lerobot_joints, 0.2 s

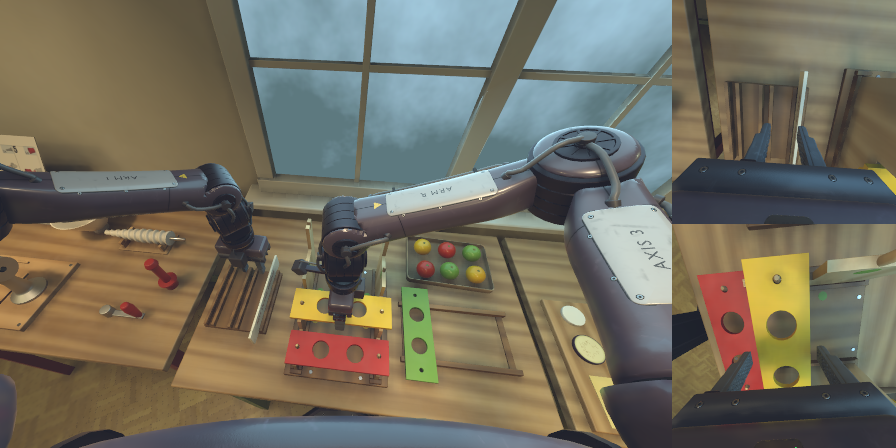R joints 93 14 -113 105 -68 -3 -83, 381 -13 136, 0 0 -100, 99 -11 0, 88. L joints 97 40 -123 95 -61 3 -43, 488 219 120, 0 0 -100, -13 -99 0, 36. Torso joints 861. Base. Head 0 50. Camera 134 2 728, 64 0 -77, 0 -100 0
{"right_j1.pos": 93.0, "right_j2.pos": 13.6, "right_j3.pos": -113.0, "right_j4.pos": 105.1, "right_j5.pos": -67.7, "right_j6.pos": -3.0, "right_j7.pos": -83.3, "right_grip.pos": 80, "left_j1.pos": 97.1, "left_j2.pos": 39.8, "left_j3.pos": -122.7, "left_j4.pos": 94.9, "left_j5.pos": -61.3, "left_j6.pos": 3.0, "left_j7.pos": -43.1, "left_grip.pos": 32, "t1.pos": 861.3, "forward.pos": 0.0, "left.pos": 0.0, "turn_left.pos": 0.0, "pan.pos": 0.0, "tilt.pos": 50.0}

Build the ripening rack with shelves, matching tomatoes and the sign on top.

{"right_j1.pos": 94.8, "right_j2.pos": 17.2, "right_j3.pos": -111.2, "right_j4.pos": 109.7, "right_j5.pos": -69.9, "right_j6.pos": -2.4, "right_j7.pos": -78.3, "right_grip.pos": 80, "left_j1.pos": 97.1, "left_j2.pos": 39.7, "left_j3.pos": -122.7, "left_j4.pos": 94.9, "left_j5.pos": -61.3, "left_j6.pos": 2.9, "left_j7.pos": -43.1, "left_grip.pos": 32, "t1.pos": 861.2, "forward.pos": -0.1, "left.pos": 0.0, "turn_left.pos": 0.0, "pan.pos": 0.1, "tilt.pos": 50.0}
